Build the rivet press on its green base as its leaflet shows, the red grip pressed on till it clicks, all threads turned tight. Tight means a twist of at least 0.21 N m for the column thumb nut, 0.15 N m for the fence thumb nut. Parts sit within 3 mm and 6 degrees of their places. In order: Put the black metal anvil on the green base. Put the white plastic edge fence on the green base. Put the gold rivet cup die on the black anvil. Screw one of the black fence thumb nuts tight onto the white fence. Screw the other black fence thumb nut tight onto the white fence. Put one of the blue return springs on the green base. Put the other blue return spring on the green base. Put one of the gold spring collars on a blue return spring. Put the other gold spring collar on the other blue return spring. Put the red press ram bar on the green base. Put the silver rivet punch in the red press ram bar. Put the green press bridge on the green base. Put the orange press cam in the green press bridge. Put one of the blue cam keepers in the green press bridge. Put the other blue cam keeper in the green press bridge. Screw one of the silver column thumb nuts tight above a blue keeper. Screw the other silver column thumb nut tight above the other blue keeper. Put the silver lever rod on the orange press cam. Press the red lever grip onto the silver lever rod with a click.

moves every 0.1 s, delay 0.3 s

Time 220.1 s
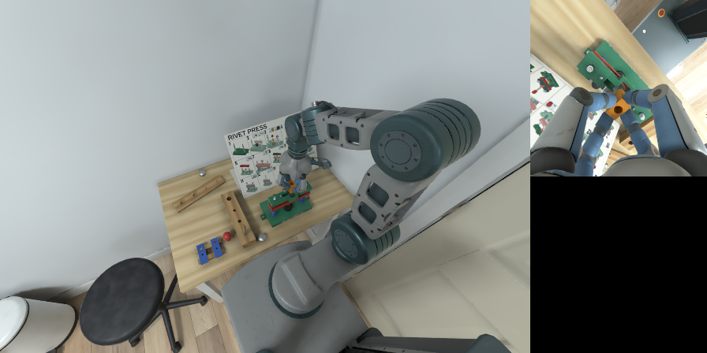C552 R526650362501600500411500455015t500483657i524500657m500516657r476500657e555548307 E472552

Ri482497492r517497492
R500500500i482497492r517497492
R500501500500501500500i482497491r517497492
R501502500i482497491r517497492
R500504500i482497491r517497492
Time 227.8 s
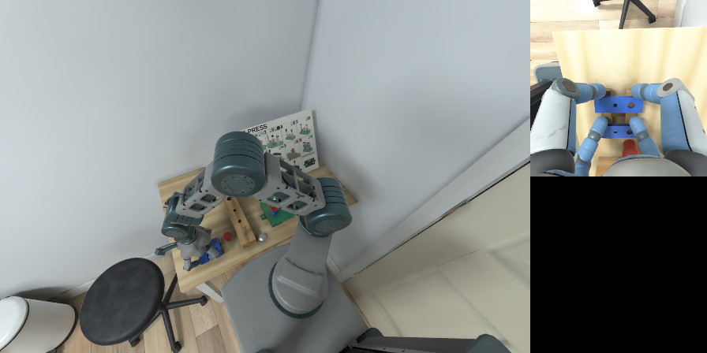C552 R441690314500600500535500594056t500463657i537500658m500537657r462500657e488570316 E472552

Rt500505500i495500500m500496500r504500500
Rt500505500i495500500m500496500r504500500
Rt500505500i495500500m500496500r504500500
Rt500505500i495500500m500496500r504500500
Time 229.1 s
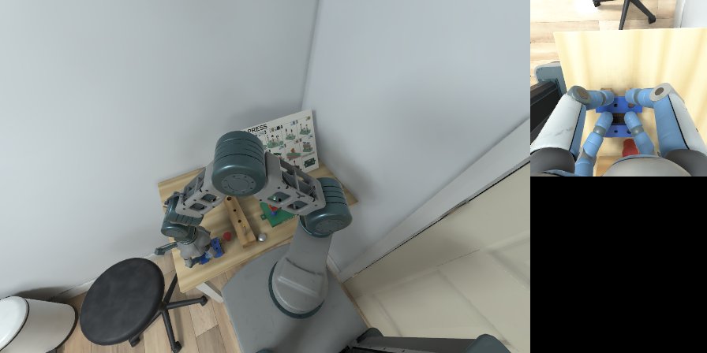C552 R441690314500600500536500593029t500477658i527500658m500525658r474500658e488570316 E472552

Rt500519491i478500489m500478488r523500488
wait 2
R500491500
R502479501500499500500
R508464505500493500500
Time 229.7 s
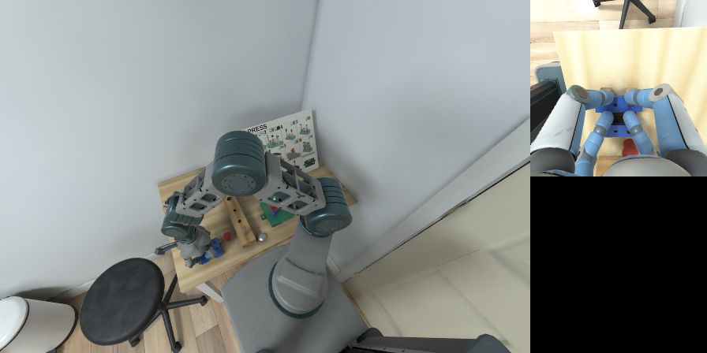C552 R441690315500600500535501593028t500476659i525500657m500524658r475500658e489570317 E472552

R516456509501487500500
R525455515501479500500
R533459520500473499500e547478503
R540465524500470499500e549480503
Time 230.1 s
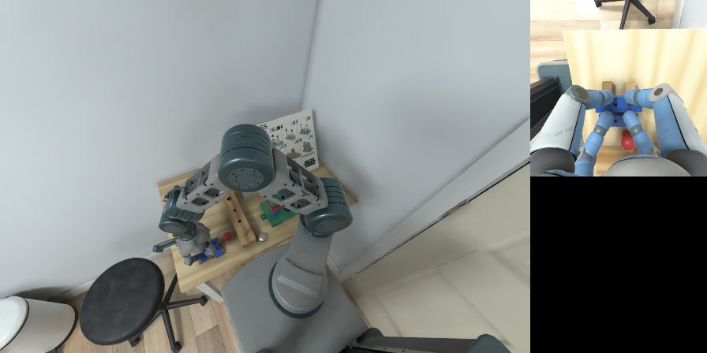C552 R444679316500600500529500596028t500476659i525500657m500524658r475500658e498562317 E472552

R544471525501469500500
R545476527501469499500
R547479528501469499500
R548481529500469499500
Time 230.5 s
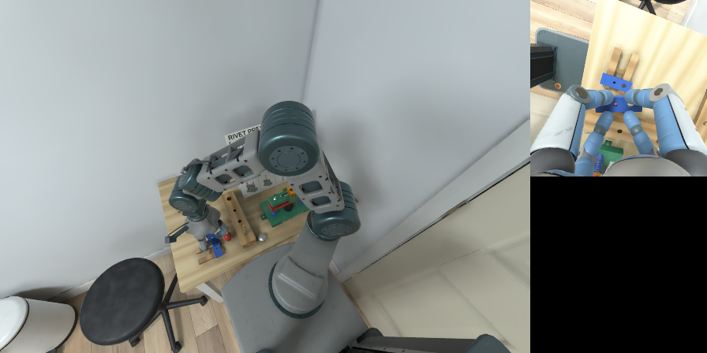C552 R458663324499600500491500600028t500476659i525500657m500524658r475500658e518553318 E472552

R549484529500470499500
R549485529501470499500
R549486528501469499500
R550488529501469499500
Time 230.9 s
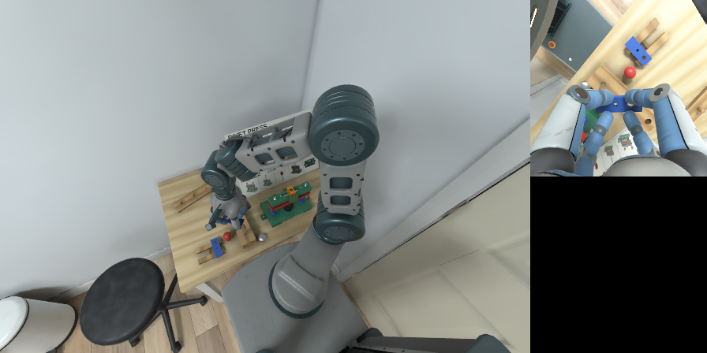C552 R480654337499600501444499583028t500476659i525500657m500524658r475500658e537548316 E472552

R549490530501471498500
R548494529501476498500
R544499526501482499500
R530508518501490499500
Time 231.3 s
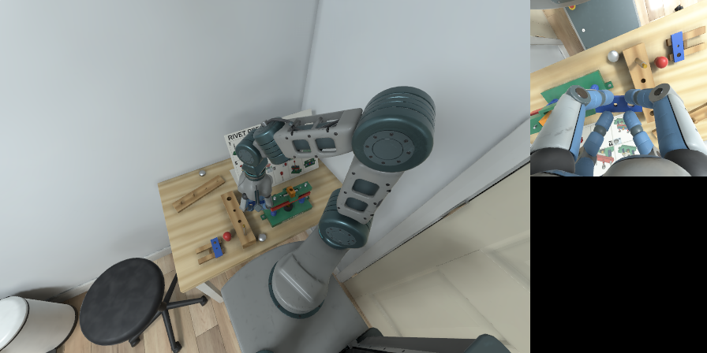C552 R499649347498600501417498556028t500476659i525500657m500524658r475500658e551547309 E472552

R515513509500496499500
R505511504
hold
R500500500501500500500
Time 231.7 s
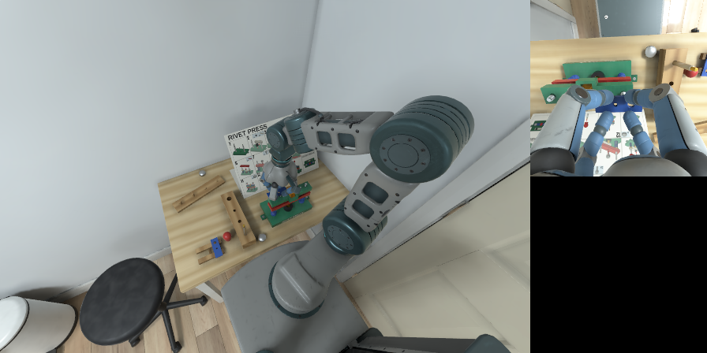C552 R514651356499600501406499535028t500476659i525500657m500524658r475500658e553547308 E472552

hold
hold
hold
R500501501499500500500
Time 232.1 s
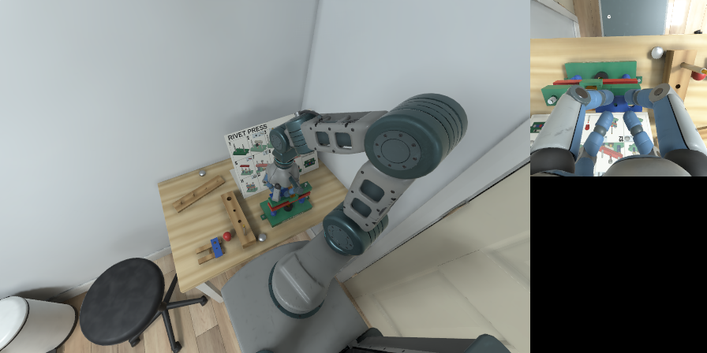C552 R515652356499600502406499535028t500476659i525500657m500524658r475500658e553547308 E472552

hold
R500502501
R500503500
R500504499
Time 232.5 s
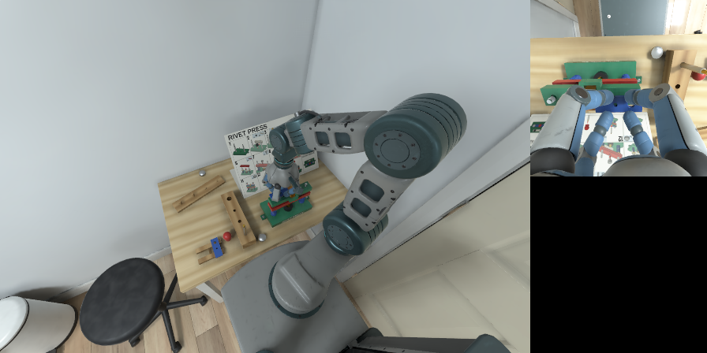C552 R515653356499600501406499535028t500476659i525500657m500524658r475500658e552547309 E472552

R499504500
R499504500
R500505500
R501505500
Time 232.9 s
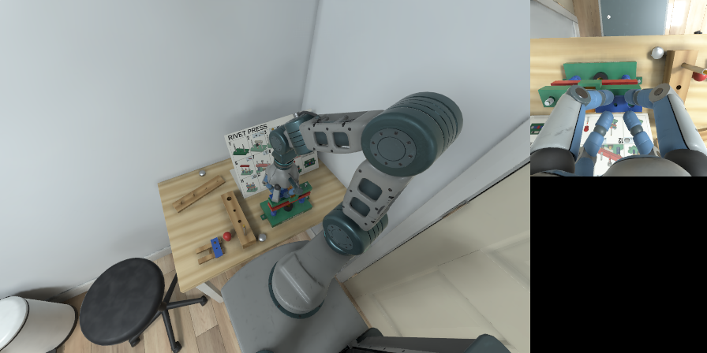C552 R515654356499600501406499535028t500476659i525500657m500524658r475500658e552547310 E472552

R500505500
R500504500
R500504500
R500505500
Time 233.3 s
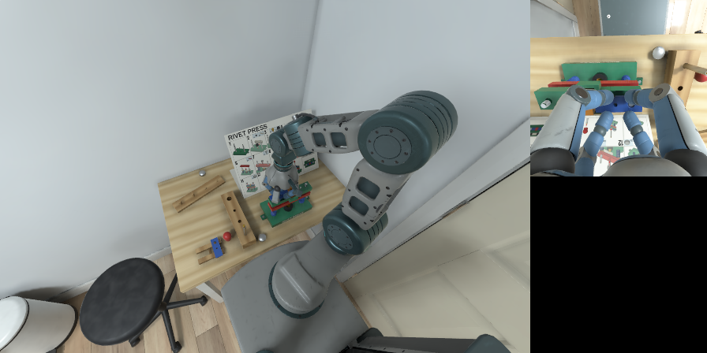C552 R515656356499600501406499535028t500476659i525500657m500524658r475500658e551547311 E472552

R500504500
hold
R500500500
hold
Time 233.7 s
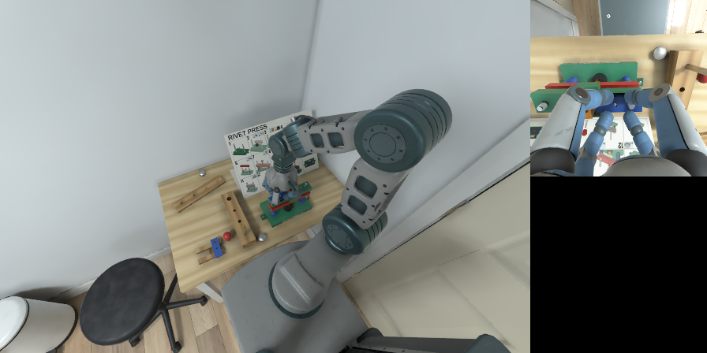C552 R515658356500600501406499535028t500476659i525500657m500524658r475500658e550548312 E472552

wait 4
Rt500517492i480500490m500480489r521500489
Rt500506495i492500495m500492494r509500494
Rt500490498i507500499m500509498r493500498
Rt500483499i515500500m500517500r484500500
Rt500482501i517500501m500519501r483500501
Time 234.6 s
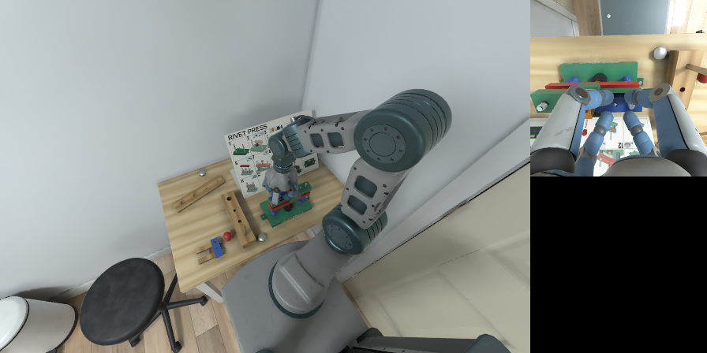C552 R515658356500600501406499535028t500476658i525500657m500524657r475500658e550548312 E472552

Rt500490501i511500501m500512501r489500501
Rt500497500m500504500
Ri501500500
hold
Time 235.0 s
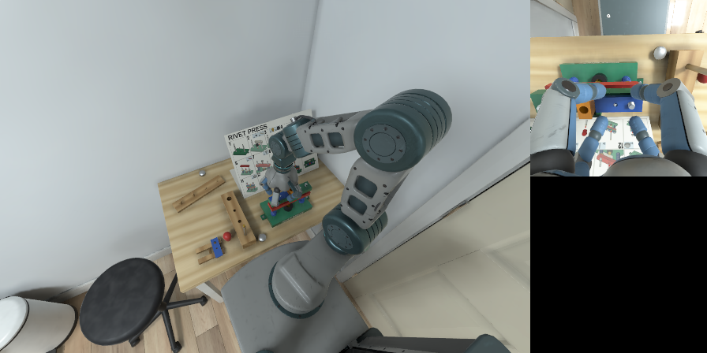C552 R515658356499600501406499535063t500459657i540500657m500541657r460500658e550548312 E472552

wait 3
R500496500
R499489499
R494484496500498499500
R482485489500494499500
R469490482500487500500
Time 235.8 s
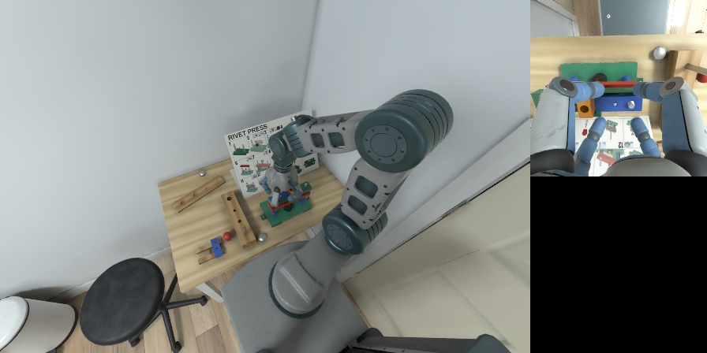C552 R515656356499600501406499535064t500459657i541500657m500541657r459500658e551547310 E472552

R460496477499478500500
R457502474499471499500
R456506474500468499500
R456508473500468500500
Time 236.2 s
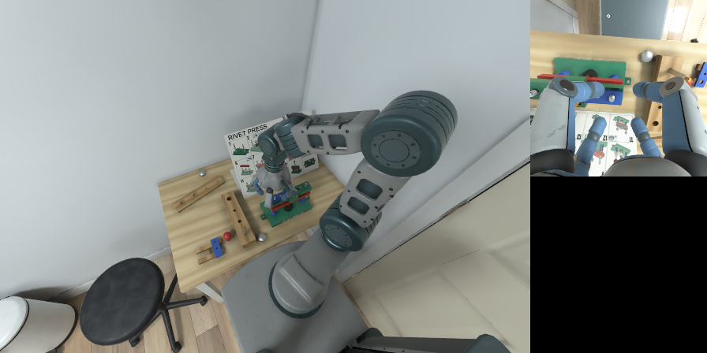C552 R503652350500600501402500517064t500459657i541500657m500541657r459500658e550547311 E472552

R456510473499468500500e468503511
R456511474499468500500e464504510
R457513474499468500500
R457516475499468501500
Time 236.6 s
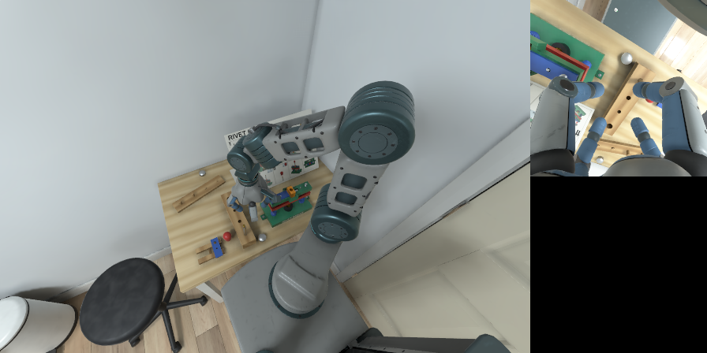C552 R485655339501600501404501471064t500459657i541500657m500541657r459500658e539548317 E472552

R459520476499468500500
R462525477500468500500
R465531479500468501500
R471535483499471501500
